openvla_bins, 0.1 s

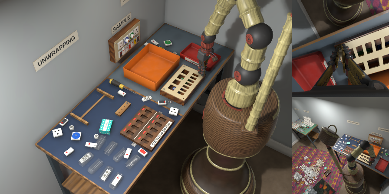R 356 -159 2026, 0 67 74, -80 45 -40, 8. Base. Camera 1474, 0 -66 -75

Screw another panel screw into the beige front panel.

130 128 128 128 156 160 1 128 128 128
